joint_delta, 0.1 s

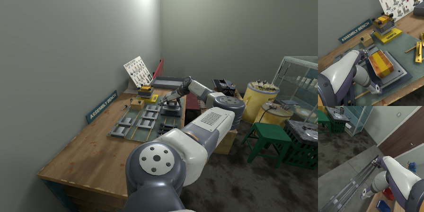R joints 96 15 -73 84 -121 94 -117, 625 1 275, 0 0 -100, 100 0 0, 96, tips 15 -12 123, 21 106 124, 4 106 125, -13 107 122, -28 104 102. L joints 86 35 95 62 -120 -59 74, 242 850 92, 6 21 -98, 91 -40 -3, 96, tips 15 14 122, 23 -127 113, 4 -105 128, -14 -118 117, -39 -123 85. Torso joints 672. Base. Head 83 31. Camera 61 89 556, 10 85 -52, 99 -12 0

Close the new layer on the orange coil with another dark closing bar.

L480486503519512527519500t500494502i500500500m500506501r500500500l500500500 B500500500
